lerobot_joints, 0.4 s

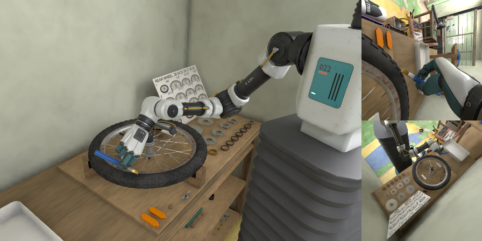R joints 0 39 107 52 -54 -66, 492 -369 948, 53 -28 -80, 47 88 0, 8, tips 16 33 124, 24 56 126, 7 57 125, -10 43 56, -22 42 51. Torso joints 444. Base. Camera 694 332 1477, -46 -76 -45, -86 50 4
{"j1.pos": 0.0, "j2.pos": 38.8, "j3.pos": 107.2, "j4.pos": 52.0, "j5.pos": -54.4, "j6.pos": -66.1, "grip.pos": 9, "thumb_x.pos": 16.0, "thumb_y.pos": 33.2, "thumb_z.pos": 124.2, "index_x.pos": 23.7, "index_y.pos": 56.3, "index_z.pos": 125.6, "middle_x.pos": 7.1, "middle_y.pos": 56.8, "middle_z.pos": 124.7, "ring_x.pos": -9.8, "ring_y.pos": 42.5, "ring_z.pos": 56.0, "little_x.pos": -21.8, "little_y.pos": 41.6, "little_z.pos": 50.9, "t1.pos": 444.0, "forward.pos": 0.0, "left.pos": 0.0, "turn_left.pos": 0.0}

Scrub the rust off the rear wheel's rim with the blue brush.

{"j1.pos": -0.3, "j2.pos": 39.1, "j3.pos": 107.6, "j4.pos": 52.0, "j5.pos": -54.2, "j6.pos": -65.8, "grip.pos": 0, "thumb_x.pos": 19.3, "thumb_y.pos": 57.2, "thumb_z.pos": 115.1, "index_x.pos": 20.9, "index_y.pos": 43.4, "index_z.pos": 120.6, "middle_x.pos": 5.8, "middle_y.pos": 45.9, "middle_z.pos": 119.0, "ring_x.pos": -9.9, "ring_y.pos": 42.6, "ring_z.pos": 55.8, "little_x.pos": -21.0, "little_y.pos": 40.8, "little_z.pos": 51.6, "t1.pos": 444.0, "forward.pos": 20.8, "left.pos": -2.4, "turn_left.pos": -4.7}
